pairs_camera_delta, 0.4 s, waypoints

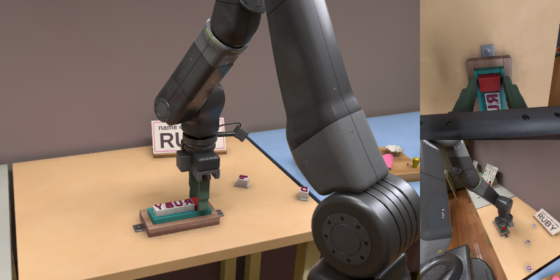R -24 125 1060, -3 92 40, 36 38 -85, 41. Base. Camera 587, 3 -92 -40

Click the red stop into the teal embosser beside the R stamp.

position x=+1 y=-10 z=-4 rotation rx=+0.1 ry=-0.1 rz=+0.0 grip=+19 | base forward=+0 left=+0 turn_left=+0.0
